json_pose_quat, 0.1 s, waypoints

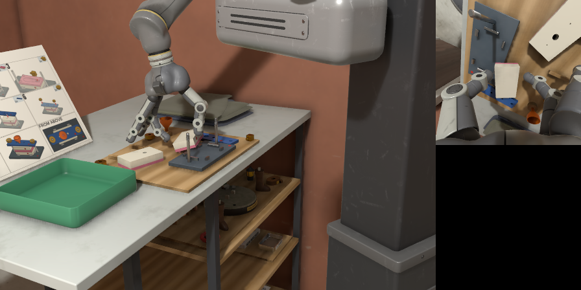R 611 -16 65, -15 -16 -98, 68 71 -21, 65, tips 0 -45 176, 30 125 157, 0 43 178, -30 121 160. Base. Camera -502 586 470, 79 -51 -33, -55 -84 -3
{"arm": {"position": [0.611, -0.016, 0.065], "rotation": [0.039, -0.370, -0.923, 0.100], "gripper": 0.065, "thumb": [0.000, -0.045, 0.176], "index": [0.030, 0.125, 0.157], "middle": [0.000, 0.043, 0.178], "ring": [-0.030, 0.121, 0.160]}, "base": [0.000, 0.000, 0.000]}

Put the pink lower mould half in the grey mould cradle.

{"arm": {"position": [0.608, -0.020, 0.046], "rotation": [0.039, -0.369, -0.923, 0.098], "ring": [-0.030, 0.125, 0.156]}, "base": [0.001, 0.000, 0.000]}
